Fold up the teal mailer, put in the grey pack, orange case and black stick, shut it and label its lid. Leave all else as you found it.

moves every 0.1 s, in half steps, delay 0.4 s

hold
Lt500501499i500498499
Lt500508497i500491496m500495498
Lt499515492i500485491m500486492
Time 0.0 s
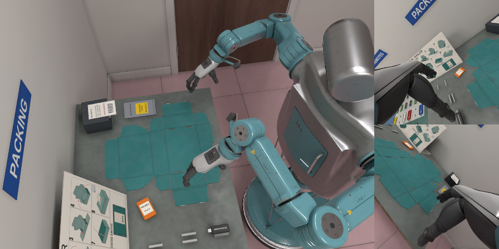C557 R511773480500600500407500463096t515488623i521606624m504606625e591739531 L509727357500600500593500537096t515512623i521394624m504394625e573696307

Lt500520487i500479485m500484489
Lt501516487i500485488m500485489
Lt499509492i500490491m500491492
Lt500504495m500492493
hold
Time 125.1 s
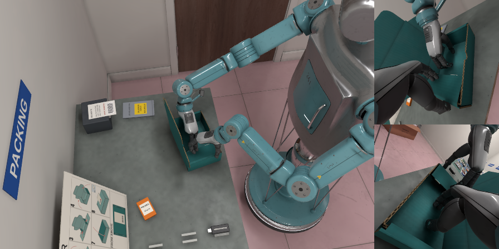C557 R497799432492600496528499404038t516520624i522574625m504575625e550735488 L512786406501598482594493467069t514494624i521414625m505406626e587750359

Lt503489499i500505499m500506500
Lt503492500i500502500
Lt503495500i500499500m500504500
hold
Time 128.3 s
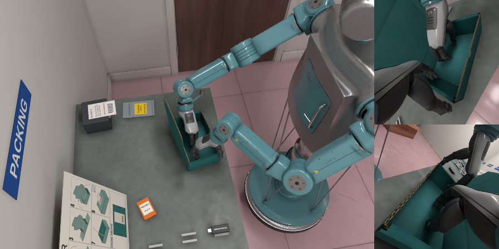C557 R497799431491599496527498404038t516522624i522575625m504575625e551735488 L515788404521596484597477488075t515498624i521408625m506409625e584749363

R503532511 Lm496505499
R503532511505500498500 Lt504496501m497502501
Lm497499501
R502532513 L502514483496502498500t505497501i500498500m497495502
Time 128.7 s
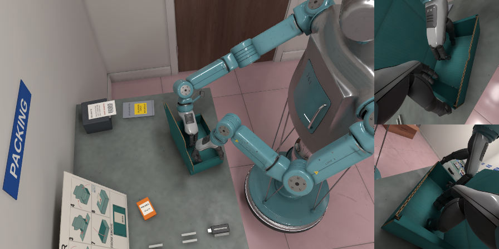C557 R497799431491599495527497404036t515524623i521577625m504575625e551735488 L516788403522596483596476489072t513501624i521408625m500420624e585749363

R503534515506502501500 L507522479496512498500m497493502
R502534517505502503500 L505530478496516498500t505497501m497490502
R501534519 L504536480497514496500t503498500m498490502
R499534520 L502532479498510495500t499501500m498492501
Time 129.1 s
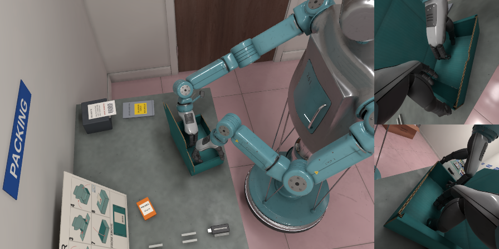C557 R497799431491599495527497404036t515524623i521577625m504575625e551735488 L516788402522596483596476488072t513501624i521408625m500419624e585749363

R498534521 L504528480498504492500m499496501
R498534521 L504520480497496494500t497502500m499500501
R498534521 L505514478497488494500m500504501
R498534521 L504510475497486494500m501508501
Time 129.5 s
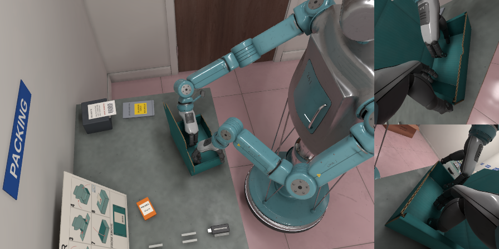C557 R496799431489599494527497404035t515526623i521578625m504575625e551736489 L517792401518596480594477476077t518498625i521406625m500406625e587750359

L504508475495488493500m499512501
R497534523 L504508475496488491500m497515501
R497534526 L503506474496486491500m496519501
R497534528 L503506474495486493500m495522501
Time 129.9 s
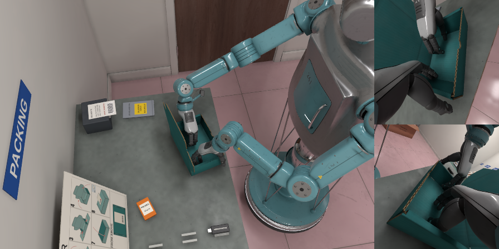C557 R496799432490599494527497404036t515527623i522581626m504575625e551736489 L518793399520596480594476476084t515500625i521406625m504395625e588750359

R497534528 L504504475495488493500m494524501
R497534528 L502504479494490494500m494526500
Lm494527500
Lm494526499
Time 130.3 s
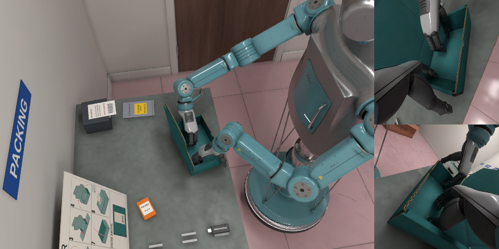C557 R496799432489599494527497404035t515528623i522582626m504575625e551736490 L519792397523596482594473480085t515500625i521406625m509393624e587750358

Lm494527498
Ri499492500 Lm494528498
Lm495529497
L501504485496492495500m495530497
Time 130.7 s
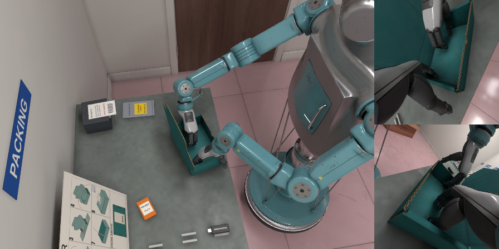C557 R496799432489599494527497404035t515528623i522582626m504575625e551736490 L519792396525595481594472482083t515500625i521406625m507399625e587750358

L499500488494490486500m495531496
R497534523 L496496491492486473500m495531496
L492492494490484468500m495532495
R498534521 L494492494488484467500m496532495
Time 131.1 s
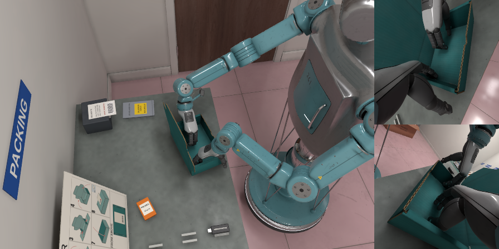C557 R496799432490599494527497404035t515528623i522583626m504575625e551736490 L519792396526595482594471482082t515500625i521406625m506400625e587750359

R499534520 L494492494491478470500m496530495e454458530
R499534518 L493494492491470475500e459456521
L492496489493466480500m496523496e469464520
L495498488492464485500m496519496e477476522
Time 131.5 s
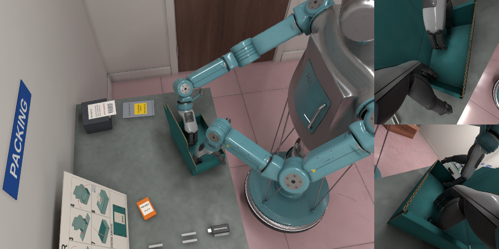C557 R496799432490599495527498404034t516528623i522581625m504575625e551736489 L518790398545587481587453487078t515500625i521406625m505408625e578744366

L497504489491462491500m496515497
L497506489492462498500m496512498
L500508487493472501500m496509499
L501506485m496504500
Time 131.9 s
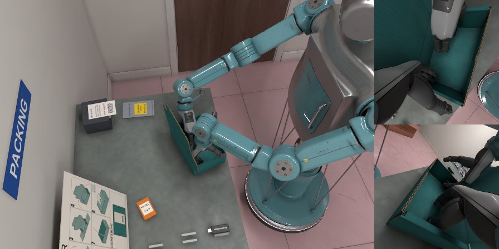C557 R496799432490599495527498404034t517528623i521579625m504575625e551735489 L516788401560580492580440506073t515500625i521406625m504417624e571736372

Lm496501501
L502506483m496498501
Lm496496501
Lm496493501
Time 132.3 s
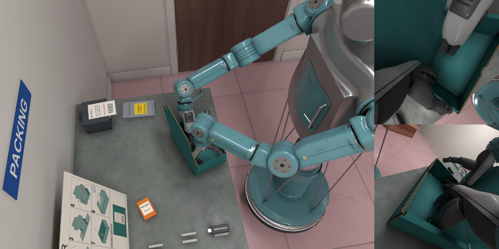C557 R496799432490599495527498404033t517528623i521578625m504575625e551735489 L516788402560580500579441517072t515500625i521406625m503420624e571736373

Lm496491502
L501512482m496488502
R500534521 L502522483492496502500m496486502
L503530486490496506500m496486501
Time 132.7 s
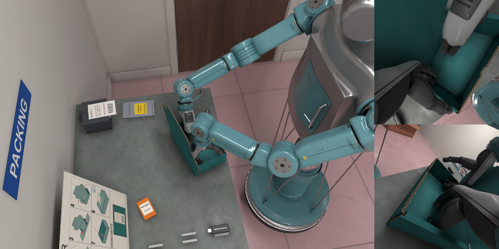C557 R496799432489599495527498404033t517528623i521578625m504575625e551735489 L516788402560580500579441517072t515500625i521406625m503419624e571736373

L505532487490496506500m496488500
L504526488493496505500m496490500
hold
L502520488t502497500i500501500m498495499
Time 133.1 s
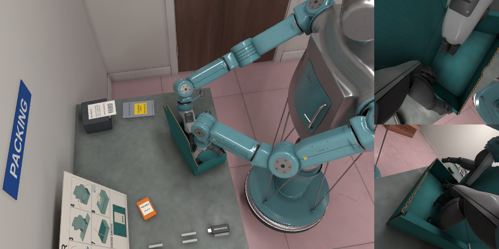C557 R496799432489599495527498404033t517528623i521578625m504575625e551735489 L516790402557582498581445519079t514502625i521406625m503409626e572738373

Lt503492501i500504500m500502499
Lt502491501m500503499
R499534518 L500500491498498499500t502491502
R501534514 L500460500503498504500t502494502i500499501m499500500e495492472
R503532511 L500422504507498513500t501497501i500497500e491482445
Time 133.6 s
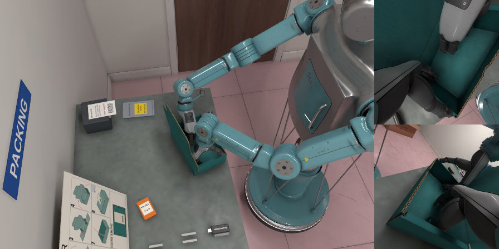C557 R496799432489599495527498404033t516528623i521577625m504575625e551735489 L516791402555583497582447520083t513505623i521408625m504406626e573739372

R505532507 L502406496507500522500t500502500i500496500m499500500e496478427
R504530505 L509422484508506527500t500499499i500501499m500503499e510488422
L518452471515512526500m500503500e530508419
L524476463521516520500t500497500i500504500m500505500e548520419
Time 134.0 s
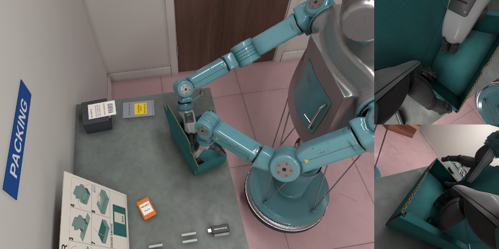C557 R496799431489599495526498404034t516526623i521576625m504575625e551736489 L517780402550586500585451519077t515499625i521408626m504406626e572737367

L525488461524518519500t500496500i500504500m500505500
L524488460525518520500t500495500i500506500m500505500
L524490460524518519500i500505500m500505500
L524490460524518519500t500493500i500506500m500505500
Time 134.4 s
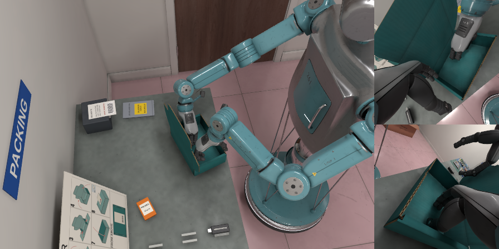C557 R496799431489599495526498404035t516524623i521574625m504575625e551736489 L520771397535593505593464508073t515498624i521410625m504410625e578738350

L522492459525516520500t500496500i500506500m500505500
L516490458526512519500t500492500i500505500m500505500
L507486458526502519500t500496500i500505500m500505500
L491484461527490517500t500496500m500505500
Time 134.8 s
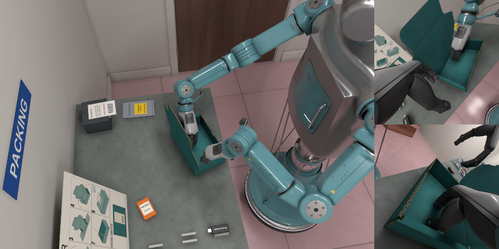C557 R496799431489599495526498404035t516524623i521574625m504575625e551736489 L526768388520596520598482488059t515491624i521418625m504417625e592741335

L479486468523480512500t500496500
L466488475519472508500t500495500i500503500m500501500
L459488483516466504500t500499500i500501500
L459490487515466501500i500499500
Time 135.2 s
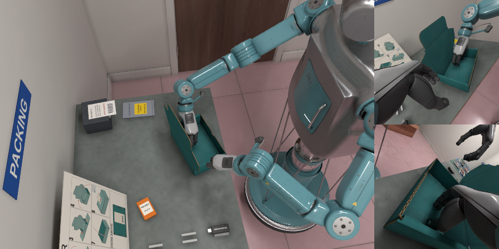C557 R496799431489599495526498404035t516524623i521574625m504575625e551736489 L527765381508593536599497486048t515486624i521423625m504422625e607741325

L459488487515466501500t500501500
L459488487513466500500m500499500
L459490487513466500500
L459490487513466500500t500501500i500499500m500499500
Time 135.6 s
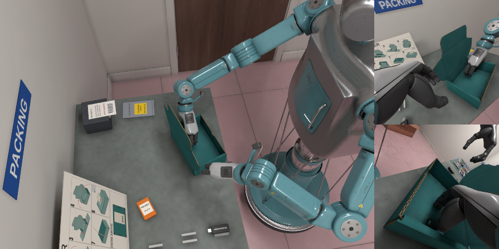C557 R496799431489599495526498404035t516524623i521574625m504575625e551736489 L519761377493587549599501512045t515483625i521424625m504424625e609744327

L460490490515466501500
L466492491511472501500
L480496494504484500500
hold
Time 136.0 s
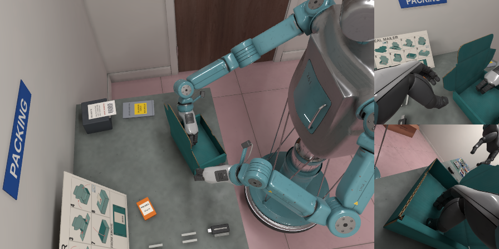C557 R496799431489599495526498404035t516524623i521574625m504575625e551736489 L510758374480582554593499536046t515484625i521423625m504423625e606747332

L497502501500500500500
hold
L495514509t500496500i500504500m500504500
L490532522t500495500i500502500m500501500
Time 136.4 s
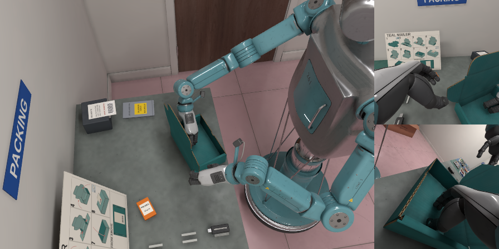C557 R496799431489599495526498404035t516524623i521574625m504575625e551736489 L507757373474579555589498545047t515484624i521423625m504423625e605748335

L487544532t500498500m500501500
L487540529t500495500i500505500m500505500
L488534523t500491500i500510500m500510500
L488532518t500497500i500501500m500501500
L490524515t501492498i500504499m500502499
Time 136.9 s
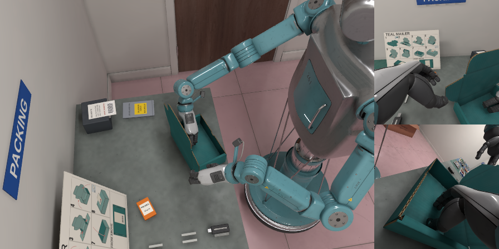C557 R496799431489599495526498404035t516524623i521574625m504575625e551736489 L506761377474579555589498545041t515481625i521425625m504424625e605751338

L494514508t500497500i500504500m500504500
Lt500497500i500504500m500505500
Lt499498500i500503500m500504500
Lt500496500i500504500m500505500
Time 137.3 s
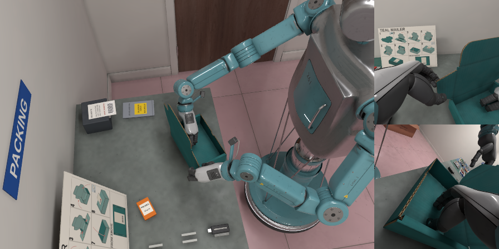C557 R496799431489599495526498404035t516524623i521574625m504575625e551736489 L504768381474579555589498545030t515475625i521430625m504430625e604753342

hold
Lt500497500i500504500m500505500
Lt500497500i500504500m500505500
Lt500497500i500504500m500505500
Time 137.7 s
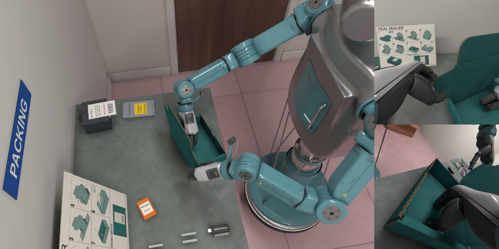C557 R496799431489599495526498404035t516524623i521574625m504575625e551736489 L504769382474579555589498545021t515471624i521435625m504435625e604753342

Lt500496500i500504500m500505500
Lt500496500i500505500m500505500
Lt500496500i500505500m500505500
Lt500496500i500505500m500505500
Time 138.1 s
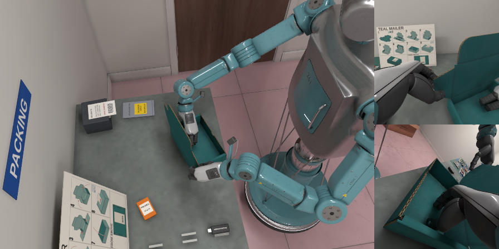C557 R496799431489599495526498404035t516524623i521574625m504575625e551736489 L504769382474579555589498545010t515466624i521441625m504442625e604753342

Lt500498500i500505500m500500499
Lt500495498i499503498m500502498
Lt501489496i499506497m500504498
Lt501485494i499508496m500505498
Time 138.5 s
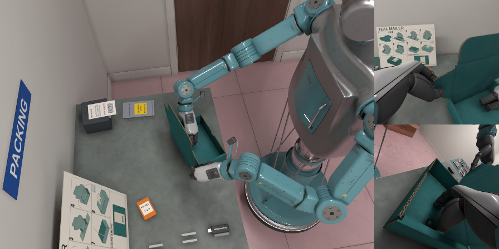C557 R496799431489599495526498404035t516524623i521574625m504575625e551736489 L504769382474579555589498545001t516463624i521446625m504447626e604753342

hold
L499502502500492500500t501486495m500506498
L507502508502476501500i499509496
L512502511502464501500
